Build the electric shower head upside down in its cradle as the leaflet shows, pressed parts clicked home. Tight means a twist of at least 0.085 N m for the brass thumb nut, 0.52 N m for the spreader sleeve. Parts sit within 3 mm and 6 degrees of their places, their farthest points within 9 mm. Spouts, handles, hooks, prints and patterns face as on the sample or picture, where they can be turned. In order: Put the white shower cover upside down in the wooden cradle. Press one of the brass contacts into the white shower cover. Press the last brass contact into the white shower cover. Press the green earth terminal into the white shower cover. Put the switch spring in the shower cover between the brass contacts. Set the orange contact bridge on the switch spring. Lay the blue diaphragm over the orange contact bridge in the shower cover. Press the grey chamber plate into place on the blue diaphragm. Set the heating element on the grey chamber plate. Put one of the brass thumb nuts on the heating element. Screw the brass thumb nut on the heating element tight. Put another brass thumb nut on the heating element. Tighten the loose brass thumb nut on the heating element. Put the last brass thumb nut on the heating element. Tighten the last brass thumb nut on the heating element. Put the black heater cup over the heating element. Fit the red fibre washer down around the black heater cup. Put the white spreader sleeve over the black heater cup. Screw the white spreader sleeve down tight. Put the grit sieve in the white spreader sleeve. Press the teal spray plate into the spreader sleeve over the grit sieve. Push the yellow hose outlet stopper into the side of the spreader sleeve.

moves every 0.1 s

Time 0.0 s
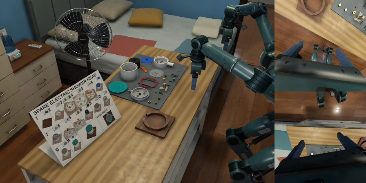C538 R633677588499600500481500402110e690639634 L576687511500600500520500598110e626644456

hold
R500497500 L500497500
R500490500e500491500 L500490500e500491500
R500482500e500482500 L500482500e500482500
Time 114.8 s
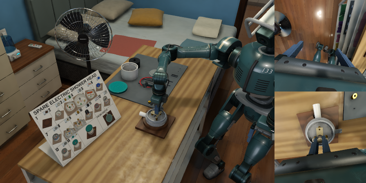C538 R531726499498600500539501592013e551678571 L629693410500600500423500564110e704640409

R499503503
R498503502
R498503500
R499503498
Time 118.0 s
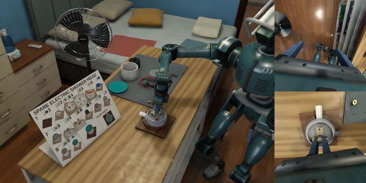C538 R531726499492600503532500595013e551677571 L629693410500600500423500564110e704640409

R500508500
R501508500
R501507500
R500504500
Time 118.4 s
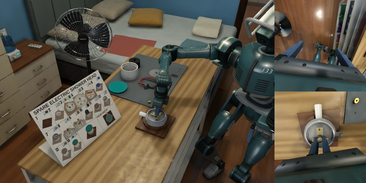C538 R532728499493600503532500595013e551678571 L629693410500600500423500564110e704640409

hold
hold
R499502500500500500510
R499502500500500500508
R500501500
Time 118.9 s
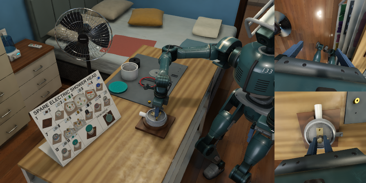C538 R531729499493600503532500595021e551678571 L629693410500600500423500564110e704640409

hold
R500496500
R499491500
R499481500500499500500
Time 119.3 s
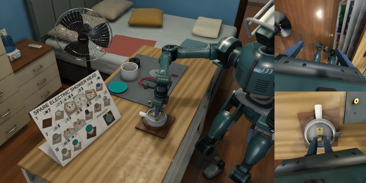C538 R531727499493600503532500595021e551678571 L629693410500600500423500564110e704640409

R500471501500498500500
R499470506500493500506
R498478512501485499500
R496489520502476498500
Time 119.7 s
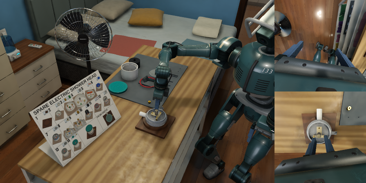C538 R531717501492600502525500597027e551673573 L629693410500600500423500564110e704640409

R494499526502467498500e502497523
R494508530501463497500e504500529
R495513530501463497500
R495514527501467498500
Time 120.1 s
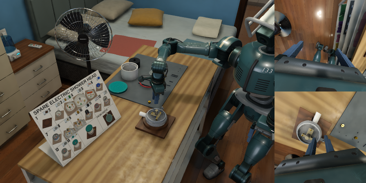C538 R529718514495600502472497596027e553674584 L629693410500600500423500564110e704639409

R495513522501472499500
R496513519501476499500
R497513519501476499500
R496514522500473498500
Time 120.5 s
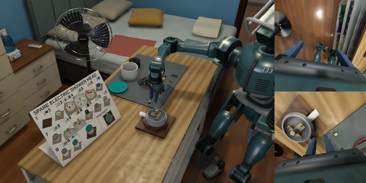C538 R527724522496600501438497578027e555676592 L629693410500600500423500564110e704639409

R495519527500467498500
R494522529500463498500
R494523529500463498500
R495521527500466498500
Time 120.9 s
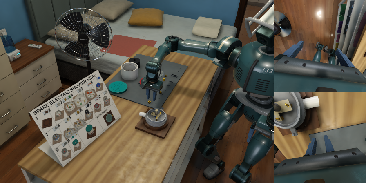C538 R524733534499600500407499538027e558678601 L629693410500600500423500564110e704639409

R496519522500472499500
R497517515500480500500
R498513509500489500500
R499508504
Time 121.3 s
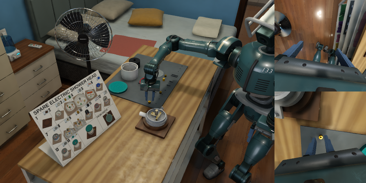C538 R523740541500600500400500508027e561679606 L629693410500600500423500564110e704639409

R500503501500499500500
hold
hold
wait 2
R500505500
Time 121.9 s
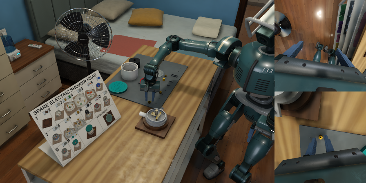C538 R523741542500600500400500507027e561680606 L629693410500600500423500564110e704639409

R500509501
R500511501501500500500
R499509501
hold
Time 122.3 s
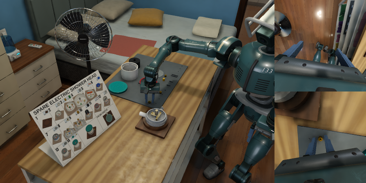C538 R523744542500600501400500507027e560681605 L629693410500600500423500564110e704639409

hold
R501500500
R500500500500500500482
hold
